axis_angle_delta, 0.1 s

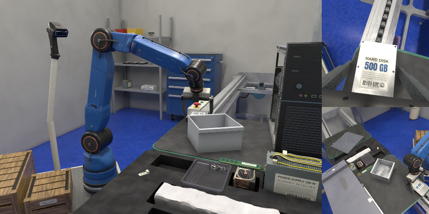R 784 -349 17, 23 31 -92, 79 -61 0, 128. Camera 191 -1426 404, 32 91 -27, 94 -34 -1

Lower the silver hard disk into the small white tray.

position: 0.0 0.0 0.0; gripper: 8.8
